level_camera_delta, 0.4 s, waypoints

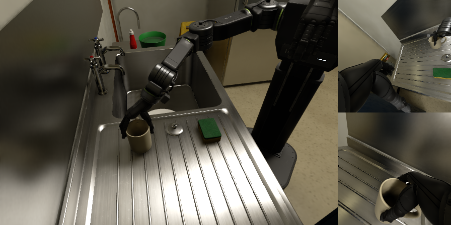R -116 524 450, 5 93 -35, -98 -3 -21, 77, tips 13 -4 104, 18 89 104, 3 82 105, -11 81 102, -24 81 89. L 305 238 469, 0 100 0, 59 0 81, 81, tips 13 10 103, 18 -89 104, 3 -90 105, -11 -90 102, -24 -88 86. Camera 882, -2 69 72, 100 3 0

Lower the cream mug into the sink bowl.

R501457500500500500485t500513502i500489503m500491500r500500500l500501500 L502499501500500500500
